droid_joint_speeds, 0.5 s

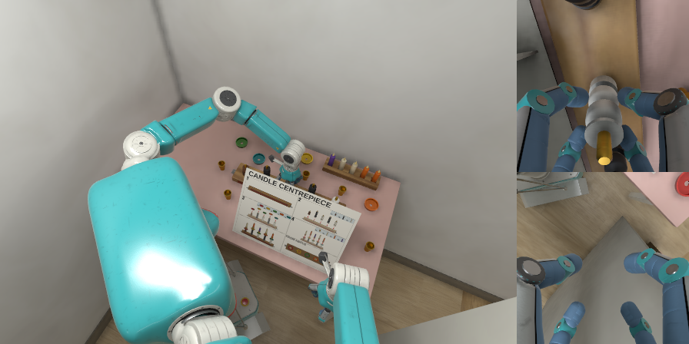R joints 143 75 -144 130 119 -56 108, 337 -299 316, 0 1 -100, 55 -84 -1, 51, tips 0 -32 124, 33 0 123, 0 32 123, -32 0 123. L joints 81 38 -97 79 -88 63 131, 505 170 93, 0 0 -100, 28 96 0, 38, tips 0 26 124, 25 0 123, 0 -26 123, -25 0 123. Torso joints 547. Base. Camera 106 -351 1177, 24 48 -84, 89 -45 0

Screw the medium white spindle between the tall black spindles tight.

[0.00, 0.00, 0.00, 0.00, 0.00, 0.00, 0.00, 0.59, 0.000, 0.000, 0.000, 0.000, 0.000, 0.000, 0.000, 0.000, 0.000, 0.000, 0.000, 0.000, 0.00, 0.00, 0.01, -0.01, 0.00, 0.01, -0.19, 0.81, 0.000, -0.016, 0.000, -0.012, 0.000, 0.000, 0.000, 0.016, 0.000, 0.014, 0.000, 0.000, 0.000, 0.000, 0.000, 0.000]
